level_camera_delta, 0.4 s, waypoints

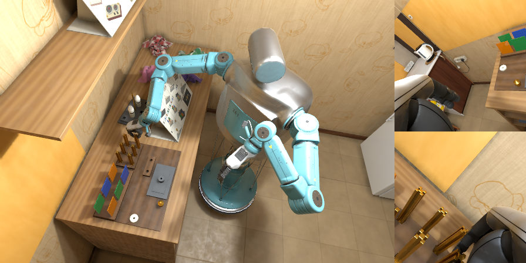R -259 1131 753, 0 100 -1, -98 0 20, 3, tips 15 34 124, 16 59 126, 6 44 68. L 193 884 444, 0 100 0, 77 0 64, 96, tips 15 12 123, 21 -106 124, 4 -106 125. Base. Camera 1271, 5 82 58, 100 -7 0

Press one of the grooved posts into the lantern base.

R503457516501527500498t501510497i501490497m500500496 L500500500 B500500500
